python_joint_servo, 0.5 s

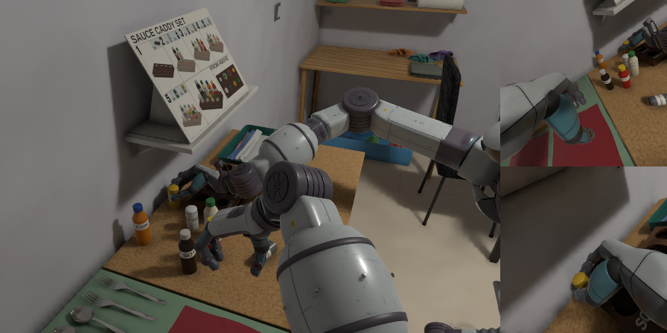R joints 136 24 -114 82 -155 55 -8, 1058 -35 56, 72 52 -46, 58 -81 0, 30, tips 22 31 153, 30 81 154, 6 81 155. L joints 132 67 -68 118 76 -89 49, 698 314 212, 0 0 -100, -100 -1 0, 61, tips 21 -17 153, 30 -99 155, 6 -99 155. Torso joints 259. Base. Camera 487 792 768, 30 -79 -53, -94 -35 0
right.servo_j([2.372, 0.426, -1.998, 1.436, -2.712, 0.961, -0.144])
right.gripper.move(0.030)
right.move_thumb(0.022, 0.031, 0.153)
right.move_index(0.030, 0.081, 0.154)
right.move_middle(0.006, 0.081, 0.155)
left.servo_j([2.306, 1.177, -1.186, 2.058, 1.325, -1.552, 0.851])
left.gripper.move(0.061)
left.move_thumb(0.021, -0.017, 0.153)
left.move_index(0.030, -0.099, 0.155)
left.move_middle(0.006, -0.099, 0.155)
torso.move(0.259)
base.move(0.000, 0.000, 0.000)

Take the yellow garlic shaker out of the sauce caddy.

right.servo_j([2.394, 0.448, -1.972, 1.469, -2.736, 0.982, -0.130])
right.gripper.move(0.015)
right.move_thumb(0.023, 0.050, 0.148)
right.move_index(0.030, 0.070, 0.151)
right.move_middle(0.007, 0.073, 0.153)
